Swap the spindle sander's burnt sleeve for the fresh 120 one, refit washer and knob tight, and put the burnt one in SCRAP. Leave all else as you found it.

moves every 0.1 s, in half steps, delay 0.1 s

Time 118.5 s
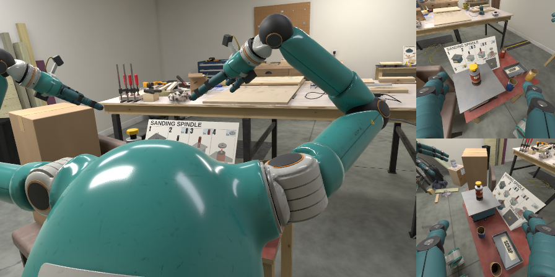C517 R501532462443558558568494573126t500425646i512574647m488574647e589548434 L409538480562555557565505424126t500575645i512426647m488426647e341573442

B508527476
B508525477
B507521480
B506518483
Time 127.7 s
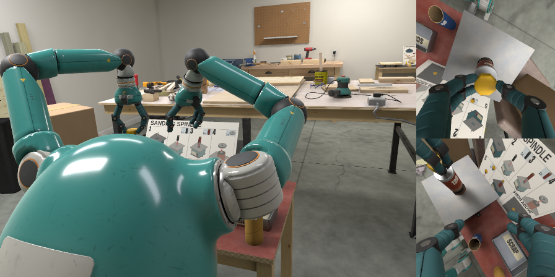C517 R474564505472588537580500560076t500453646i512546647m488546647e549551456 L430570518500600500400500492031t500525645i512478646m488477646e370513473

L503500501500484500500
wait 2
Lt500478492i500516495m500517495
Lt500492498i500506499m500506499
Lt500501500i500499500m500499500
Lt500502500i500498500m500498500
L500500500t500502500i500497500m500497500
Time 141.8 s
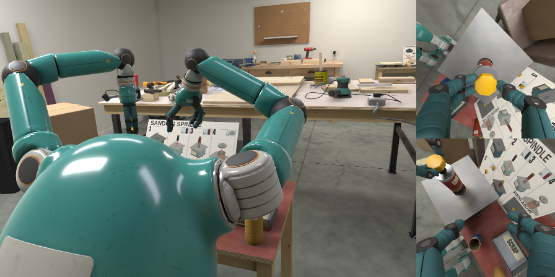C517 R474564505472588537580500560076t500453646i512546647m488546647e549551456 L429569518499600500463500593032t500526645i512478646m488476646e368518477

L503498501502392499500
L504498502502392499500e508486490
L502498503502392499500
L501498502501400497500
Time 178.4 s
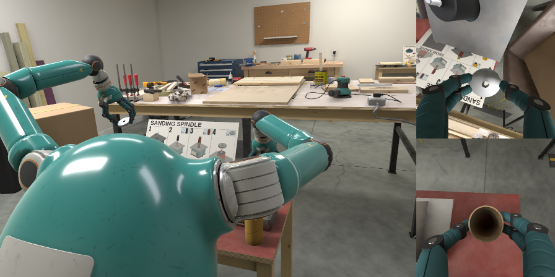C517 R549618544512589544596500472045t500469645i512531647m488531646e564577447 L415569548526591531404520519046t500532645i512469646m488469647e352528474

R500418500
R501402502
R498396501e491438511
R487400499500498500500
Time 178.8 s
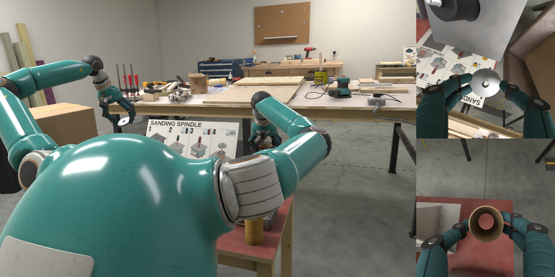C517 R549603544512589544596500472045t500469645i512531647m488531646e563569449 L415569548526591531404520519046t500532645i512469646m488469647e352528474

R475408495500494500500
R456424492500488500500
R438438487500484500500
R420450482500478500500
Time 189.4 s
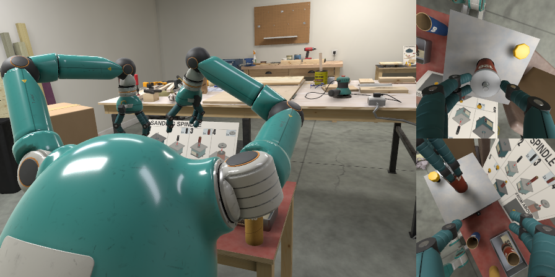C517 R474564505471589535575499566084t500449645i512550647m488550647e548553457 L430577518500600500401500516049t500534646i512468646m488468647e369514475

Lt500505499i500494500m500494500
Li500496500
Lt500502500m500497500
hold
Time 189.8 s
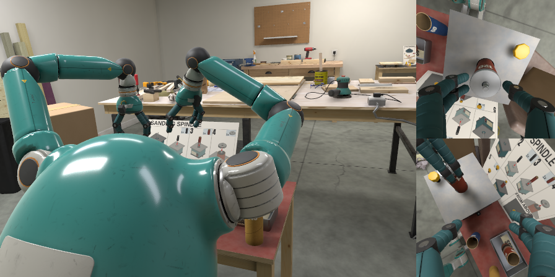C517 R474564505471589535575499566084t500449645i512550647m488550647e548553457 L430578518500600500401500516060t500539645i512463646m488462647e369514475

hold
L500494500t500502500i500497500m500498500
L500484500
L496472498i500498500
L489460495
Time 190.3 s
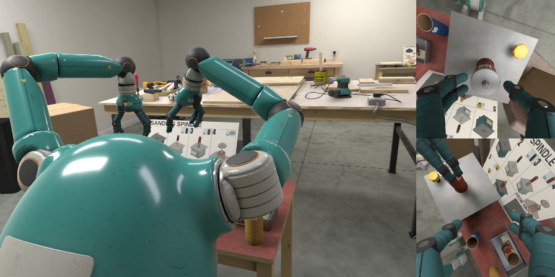C517 R474564505471589535575499566084t500449645i512550647m488550647e548553457 L429575518500600500401500516063t500541645i512461646m488461647e369514474

L472460490
L450472481
L430486472e429544488
L417498467e415566493
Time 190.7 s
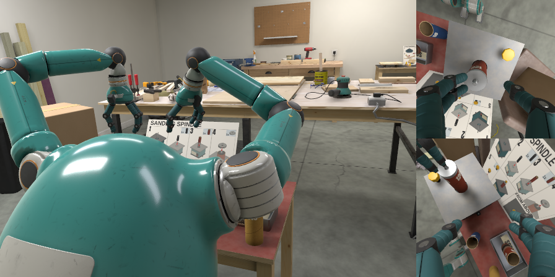C517 R474564505471589535575499566084t500449645i512550647m488550647e548553457 L424568516500600500401500516063t500541645i512460646m488461647e363515471

R500500500 L421512469e421578498
L437526475
L457544483
L477558491
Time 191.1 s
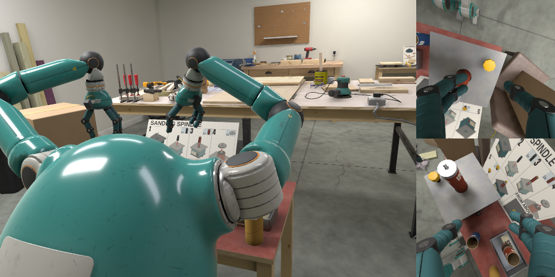C517 R474564505471589535575499566084t500449645i512550647m488550647e548553457 L406572509501600501401501517063t500541645i512460646m488461647e346532471

L491562497
L499556498
L500544500
L500528500
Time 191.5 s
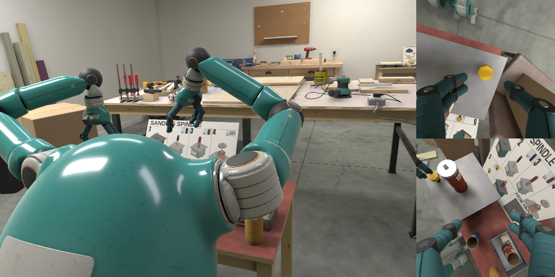C517 R474564505471589535575499566084t500449645i512550647m488550647e548553457 L404584508500600500401500516063t500541645i512460646m488461647e341543472

L500516500
hold
hold
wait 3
L500506500500496500500t500495500i500505500m500505500
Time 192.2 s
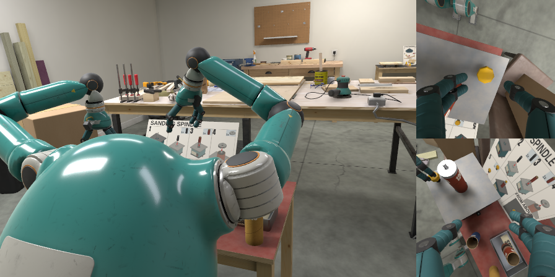C517 R474564505471589535575499566084t500449645i512550647m488550647e548553457 L404587508500600500401500516063t500541645i512460646m488461647e341545473

L500512500500490500500
L500524500500482500500t500495500i500505500m500505500
L500532500500474500500i500502500m500502500
L502536499500470500500t500492499i500506499m500506499
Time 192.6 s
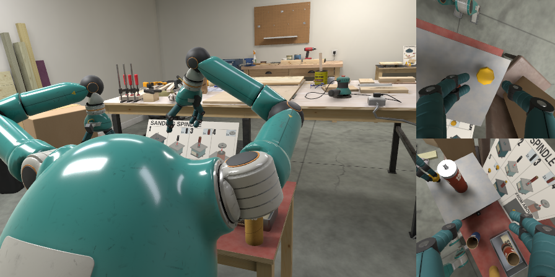C517 R474564505471589535575499566084t500449645i512550647m488550647e548553457 L404590508500600500400500509055t500537645i512464646m488465647e340546473

L502534499500470500500t500497500i500502500m500503500
L500526500499478498500t500501500i500500501m500500501
L498516501500488500500t500503501i500498501m500498501
L500506500502494499500i500499500m500498500
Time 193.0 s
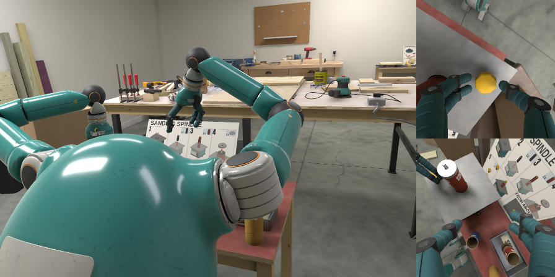C517 R474564505471589535575499566084t500449645i512550647m488550647e548553457 L404597508500600500401500488048t500533645i512467646m488468647e340548473

Lt500501500
hold
Lt500495500i500504500m500505500
Li500505500
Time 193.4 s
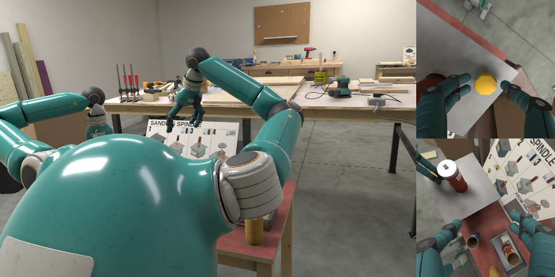C517 R474564505471589535575499566084t500449645i512550647m488550647e548553457 L404598508500600500401500485052t500535645i512466647m488466647e339550473

Lt500495500m500505500
Lt500495500i500505500m500505500
Lt500495500i500505500m500505500
Lt500495500i500505500m500505500
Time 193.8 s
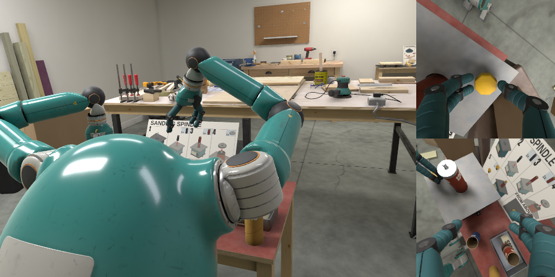C517 R474564505471589535575499566084t500449645i512550647m488550647e548553457 L404598508500600500401500486040t500529646i512472647m488472647e339550473

Lt500495500i500505500m500505500
Lt500500499i500505500m500501500
Lt500497499i500502499m500503499
Lt500490497i500505498m500507498
Lt500484495i500508497m500510497
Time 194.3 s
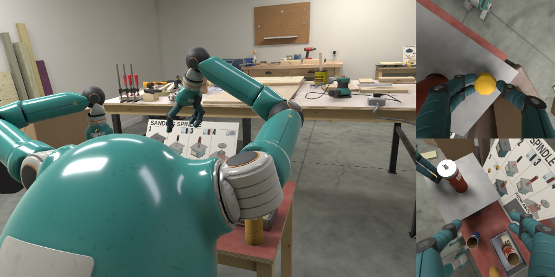C517 R474564505471589535575499566084t500449645i512550647m488550647e548553457 L404598508500600500401500486035t500527646i512476647m488475647e339550473

Lt500488497i500507498m500508498
Li500508498m500509498
Lt500489497
hold
Lt500488496m500510497
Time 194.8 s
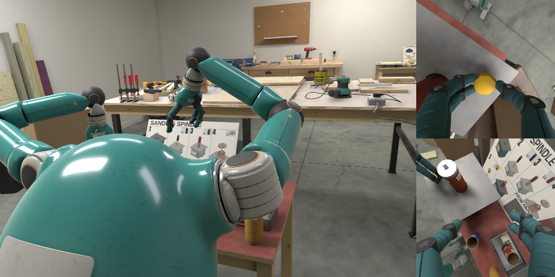C517 R474564505471589535575499566084t500449645i512550647m488550647e548553457 L404598508500600500401500486032t500525645i512476646m488475647e339550473

Li500509498
hold
L500490500t500487496m500511497
L500474500500498500500
L500450500500496500500i500510497
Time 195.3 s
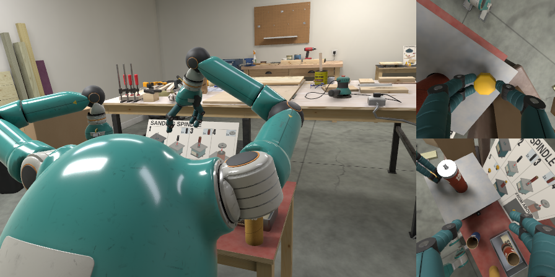C517 R474564505471589535575499566084t500449645i512550647m488550647e548553457 L404596508500600500401500485032t500525645i512476646m488475647e339549473

L500428500498496501500
L502412499498494501500
L502406499500494500500t500486495m500512496
L509410503500494500500
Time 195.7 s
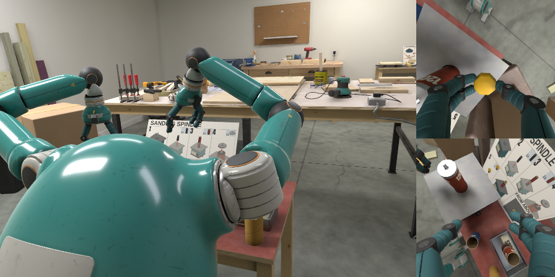C517 R474564505471589535575499566084t500449645i512550647m488550647e548553457 L404582508500600500402500482032t500525645i512476646m488475647e342542472

L523422509500492500500t500485495i500511497
L541444518500492500500
L560464524500494500500e565424497
L576482530500494500500
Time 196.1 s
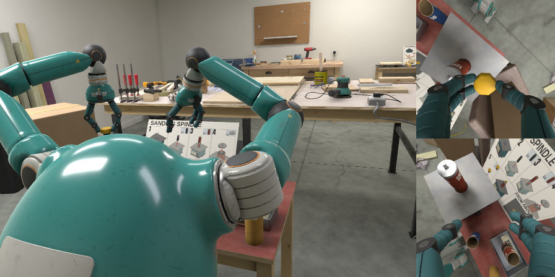C517 R474564505471589535575499566084t500449645i512550647m488550647e548553457 L411564511500600500403500476032t500525645i512476646m488475646e350526469

R500500500 L581496534500494500500
L568504529502496499500
L551510521502498499500
L528510512
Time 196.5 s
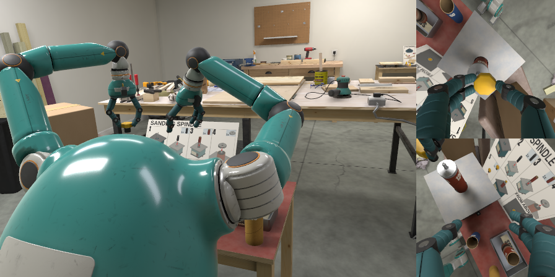C517 R474564505471589535575499566084t500449645i512550647m488550647e548553457 L427564517499600500404499473032t500525645i512476646m488475646e367513471

L511508505
hold
hold
hold
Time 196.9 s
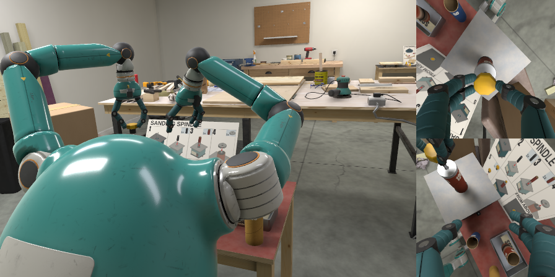C517 R474564505471589535575499566084t500449645i512550647m488550647e548553457 L429565518500600500404500473032t500525645i512476646m488475646e371511472

hold
L500504500
L500510500
L500512500
L500510500
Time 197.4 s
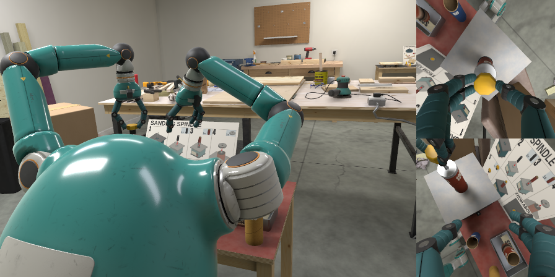C517 R474564505471589535575499566084t500449645i512550647m488550647e548553457 L429566518500600500404500473032t500525645i512476646m488475646e371512472

L500510500
L500510500
hold
hold
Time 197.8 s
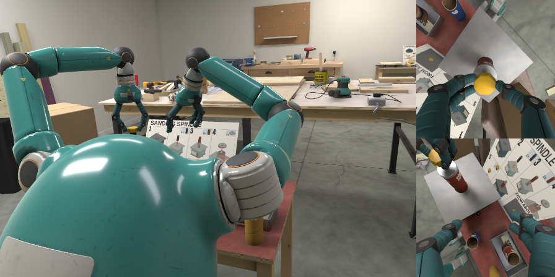C517 R474564505471589535575499566084t500449645i512550647m488550647e548553457 L429569518500600500404500473032t500525645i512476646m488476646e370512473

L498500501500528500500
L498500501500562500500
L499502503498584501500
L501502502499596503500e494516516
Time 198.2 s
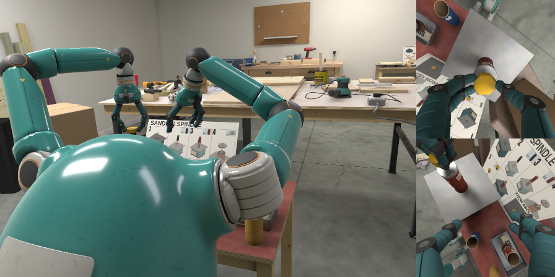C517 R474564505471589535575499566084t500449645i512550647m488550647e548553457 L429569518500600500400500495032t500525645i512476646m488475646e369513473

L500502500501602502500
L500502500500604500500
L500502500499602503500
L502502499499602503500
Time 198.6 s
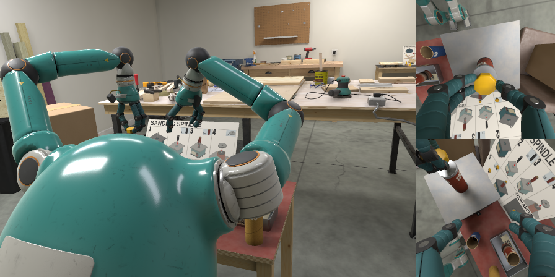C517 R474564505471589535575499566084t500449645i512550647m488550647e548553457 L429569518501600500423500564032t500525645i512476646m488476646e368516476

L502502499499602503500e498514511
L502502499498604501500
L502502499498604501500
L501502497501604502500
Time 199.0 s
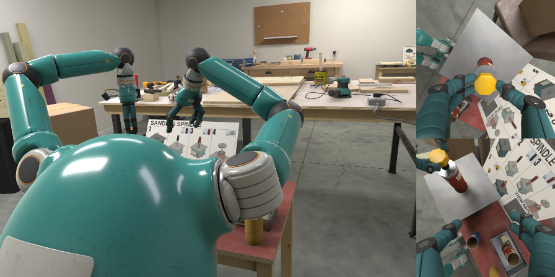C517 R474564505471589535575499566084t500449645i512550647m488550647e548553457 L429569518500600500490500599032t500525645i512477646m488476646e367519478

L501502497501604502500
L501502497498604501500e497514509
L501502497498602501500
L501502497498602501500
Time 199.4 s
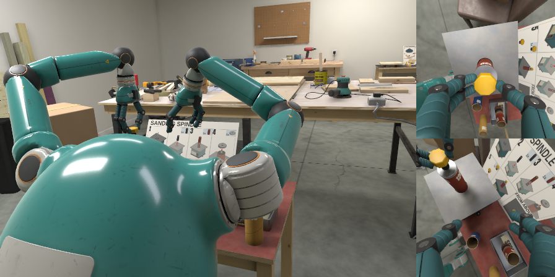C517 R474564505471589535575499566084t500449645i512550647m488550647e548553457 L429569519500600500555500583032t500525645i512477646m488476646e367521479

L501502497501604502500
L498502497501604502500
L498502497498604501500
L499502498498604501500e498512508
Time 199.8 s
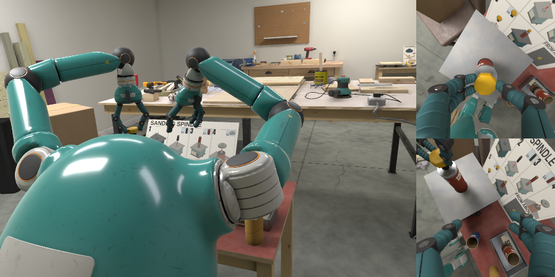C517 R474564505471589535575499566084t500449645i512550647m488550647e548553457 L430569519500600501598500521032t500525645i512477646m488476646e366523480

L499502498499604503500
L498502497499604503500
L499502498499604503500
L497502499498604501500
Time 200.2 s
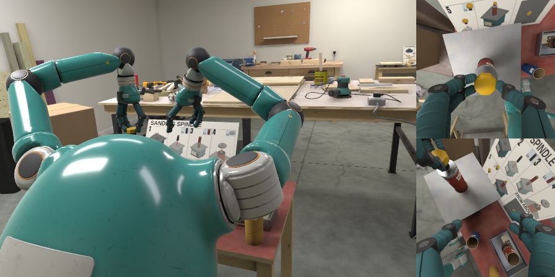C517 R474564505471589535575499566084t500449645i512550647m488550647e548553457 L430569518500600500579500438032t500525645i512477646m488476646e366524482

L497502499500602500500e496512508
L497502499500602500500
L497502499499604503500
L498502501499602503500
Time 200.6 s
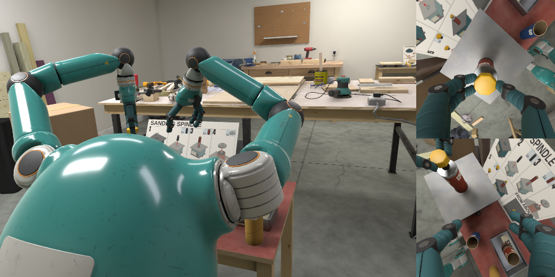C517 R474564505471589535575499566084t500449645i512550647m488550647e548553457 L430569518501600500513500401032t500525645i512477646m488476646e366526483

L498502501501594502500
L498502501500582500500t500488497i500508498m500508499
L498502501500554500500t500496499i500503499m500503499
L498502501500524500500t500501500i500499500m500499500
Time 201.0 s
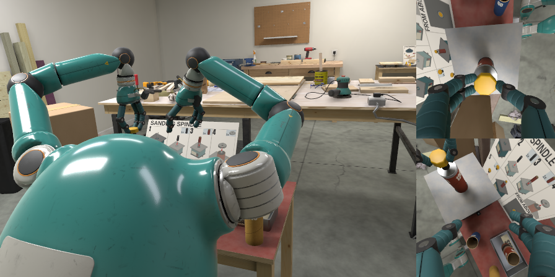C517 R474564505471589535575499566084t500449645i512550647m488550647e548553457 L429569518500600500446500416032t500525645i512477646m488476646e366527483

L500502500500508500500t500502500i500498500m500498500
Lt500503500i500497500m500497500
Lt500504500i500496500m500496500
Lt500504500
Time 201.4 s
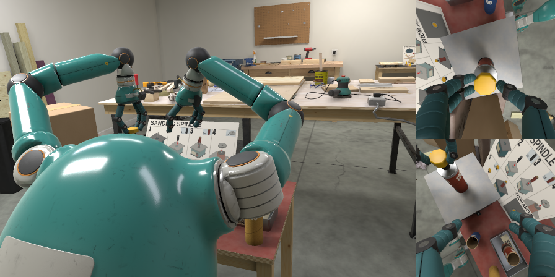C517 R474564505471589535575499566084t500449645i512550647m488550647e548553457 L429569518500600500436500423037t500528645i512474646m488474646e365527483

Li500497500
L500500500500494500500i500498500m500498500e501506504
L500500500500468500500i500498500
L499500503500436500500
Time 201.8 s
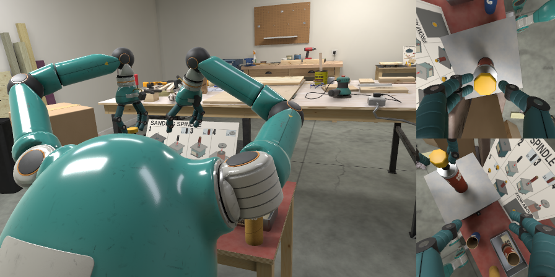C517 R474564505471589535575499566084t500449645i512550647m488550647e548553457 L429569518500600500438500422044t500531645i512471646m488470646e365527483

L500500500500412500500
L502500499502398499500
L500500500502392499500e501496497
L500500500500390500500
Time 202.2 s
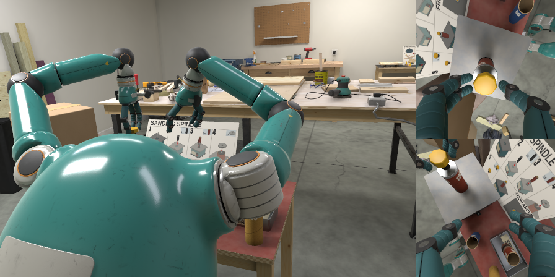C517 R474564505471589535575499566084t500449645i512550647m488550647e548553457 L429569518500600500494500400045t500532645i512469646m488469646e366526483

L500500500499390498500
L500498500501392497500
L500500500502390499500e501496497
L500500500500390500500
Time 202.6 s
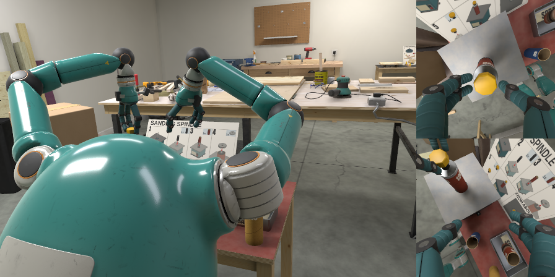C517 R474564505471589535575499566084t500449645i512550647m488550647e548553457 L429569518500600500562500421045t500532645i512469646m488469646e366524482

L500500500500388500500
L500498500502390499500
L500500500502390499500e499496496
L500500500501390497500
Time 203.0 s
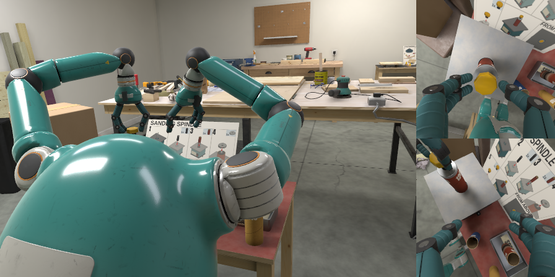C517 R474564505471589535575499566084t500449645i512550647m488550647e548553457 L429569518500600500600500493045t500532645i512469646m488469646e366523481

L498500501499390498500
L500498500500392500500
L500500500502392499500
L500500500502390499500e501494497
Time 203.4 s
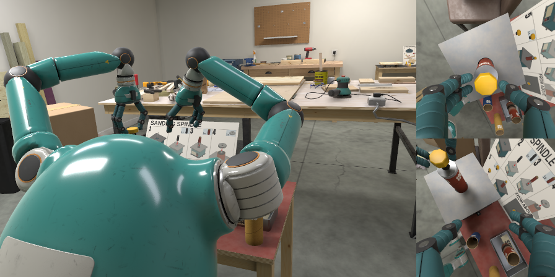C517 R474564505471589535575499566084t500449645i512550647m488550647e548553457 L429569518500600500573500569045t500532645i512469646m488469646e367521479

L500500500500390500500
L500500500499390498500
L500500500501390497500
L500500500502392499500
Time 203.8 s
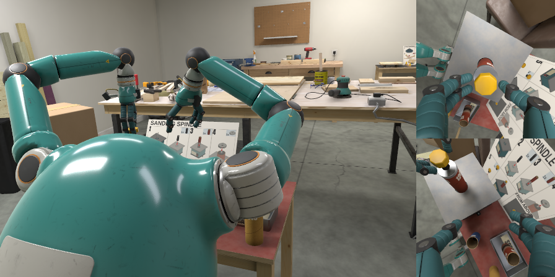C517 R474564505471589535575499566084t500449645i512550647m488550647e548553457 L429569518500600500488500599045t500532645i512469646m488469646e367519478

L500500500500390500500e505490494
L500500500500390500500t500496500i500504500m500504500
L500500500502392499500t500495500
L500498500502394499500i500505500m500504500
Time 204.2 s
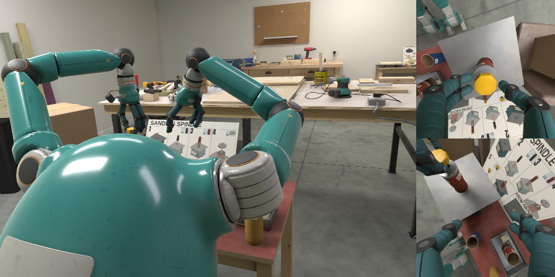C517 R474564505471589535575499566084t500449645i512550647m488550647e548553457 L429569518500600500419500559044t500531645i512470646m488470646e368516476

L500498500501410497500t500495500i500504500m500504500e504492492
L500500500499428498500t500495500i500504500m500504500
L498502501500454500500t500501500i500504500m500504500
L501500502500480500500t500498500i500501500m500501500
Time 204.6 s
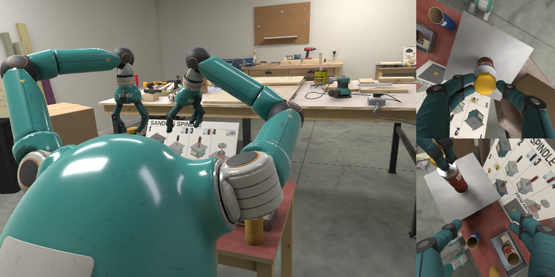C517 R474564505471589535575499566084t500449645i512550647m488550647e548553457 L429569518500600500400500494035t500526646i512474646m488474646e370514474

L500500500500502500500t500493498i500505499m500504499
L500500500500520500500t500487496i500507498m500507498
L500500500500548500500t500487496i500509498m500508498
L500500500500576500500t500487496i500510497m500509498
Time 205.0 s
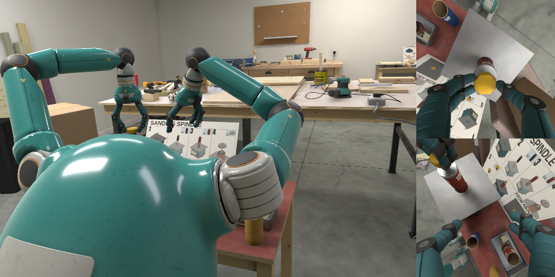C517 R474564505471589535575499566084t500449645i512550647m488550647e548553457 L429569518500600500401500489034t500526646i512475647m488475646e370513474

L500500500500596500500
L500500500499604503500t500490497i500508498m500507498e493518514
L502500499499608503500t500491498i500507499m500506499
L502500499498610501500
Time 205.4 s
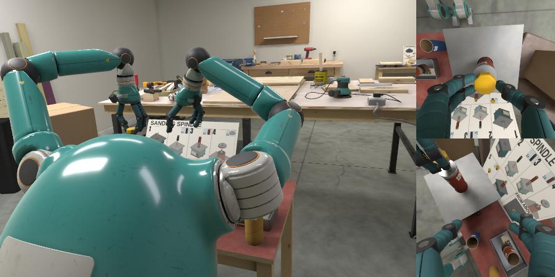C517 R474564505471589535575499566084t500449645i512550647m488550647e548553457 L429569518500600500417500556033t500525645i512476646m488476646e368516476

L499500498498610501500
L499500498501608502500i500506498
L500502500501610502500t500489497i500507498
L500502500498610501500t500488496i500508497m500507498e496516512
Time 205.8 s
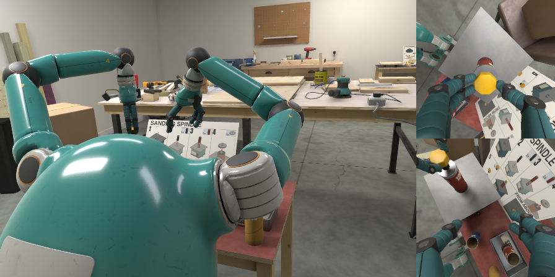C517 R474564505471589535575499566084t500449645i512550647m488550647e548553457 L429569518500600500484500599033t500526646i512476647m488476646e367519478

L499500498498608501500t500489497i500507498m500506498
L499500498501608502500t500488496i500508498m500507498
L499500498501610502500t500487496i500509498m500508498
L499500498498610501500
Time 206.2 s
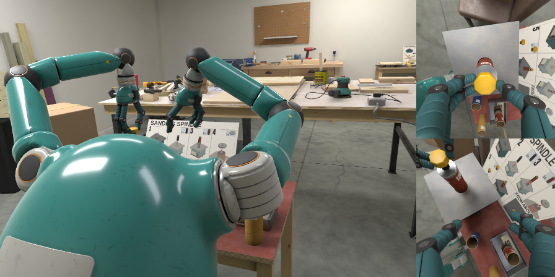C517 R474564505471589535575499566084t500449645i512550647m488550647e548553457 L430569518500600500562500579033t500526645i512476646m488476646e367521479

L500500500498608501500
L500500500501608502500e497514509
L498502501501608502500t500489497i500508498m500507498
L498502501498610501500t500491498i500507498m500505499
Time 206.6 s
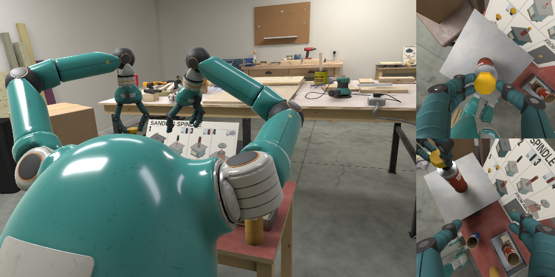C517 R474564505471589535575499566084t500449645i512550647m488550647e548553457 L430569518500600500600500508032t500525645i512476647m488476646e366523481

L498500501498610501500m500506499
L498500501500610500500t500489497i500508498m500507498
L500502500500608500500t500488496i500509497m500508498
L500502500501608502500t500487496e500510507
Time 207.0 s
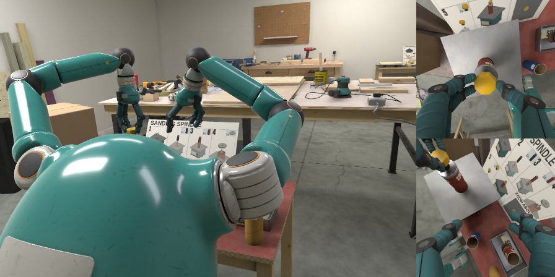C517 R474564505471589535575499566084t500449645i512550647m488550647e548553457 L429569518500600500573500432033t500526646i512476647m488476646e366524482

L501502502501610502500t500489497i500508498m500506498
L501502502498610501500t500491497i500507498
L501500502498608501500t500489497i500508498m500507498
L501500502501608502500t500488497i500509498m500508498
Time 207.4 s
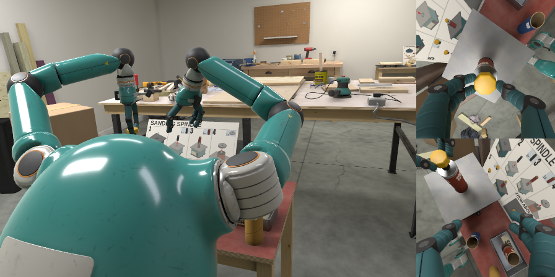C517 R474564505471589535575499566084t500449645i512550647m488550647e548553457 L429569518500600500501500400033t500526645i512476647m488476646e366526483

L501502502501602502500t500487496i500509497e497512507
L501502502500586500500t500490497i500507498m500506498
L501500502500556500500t500497499i500502499m500502499
L503500501500526500500t500501500i500499500m500499500
